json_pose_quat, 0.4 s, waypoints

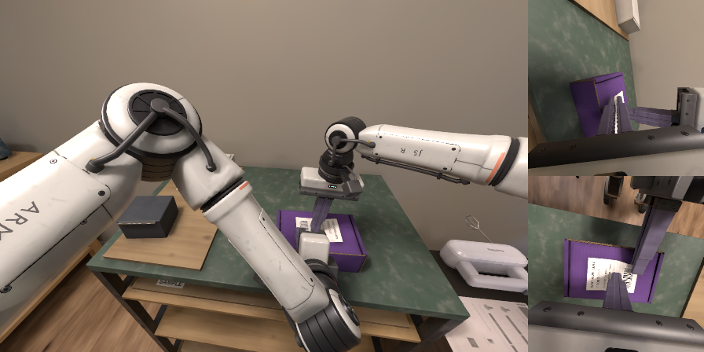R 530 -69 968, 0 7 -100, -5 100 7, 0. L 492 -29 971, 89 7 -45, 46 0 89, 5. Base. Camera 156 13 1375, 81 12 -57, 15 -99 0
{"right": {"position": [0.530, -0.069, 0.968], "rotation": [0.000, -0.023, 0.999, 0.037], "gripper": 0.000}, "left": {"position": [0.492, -0.029, 0.971], "rotation": [0.346, 0.590, 0.616, 0.391], "gripper": 0.005}, "base": [0.000, 0.000, 0.000]}

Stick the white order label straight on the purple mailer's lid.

{"right": {"position": [0.530, -0.070, 0.959], "rotation": [-0.004, -0.023, 0.999, 0.036]}, "left": {"position": [0.492, -0.030, 0.969], "rotation": [0.347, 0.590, 0.616, 0.390], "gripper": 0.014}}
